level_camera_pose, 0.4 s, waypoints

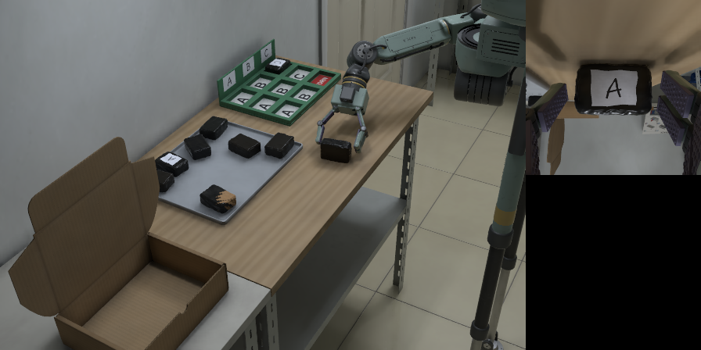R 139 963 1442, -31 57 -76, 92 0 -38, 90. Base. Camera 999, -3 59 81, 100 5 0
R535741610469557424592500462090 B500500500

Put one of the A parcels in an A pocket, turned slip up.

R535741610469558425593500462073
